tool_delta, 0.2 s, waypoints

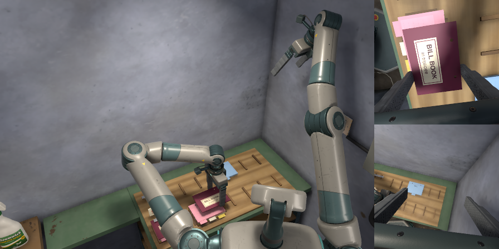R 372 638 1176, -31 86 42, 85 4 53, 128. L 75 1202 1006, 1 100 1, -43 0 90, 104. Base. Camera 1289, -3 61 79, 100 5 0

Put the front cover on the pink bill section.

L533483510501501500490 B500500500
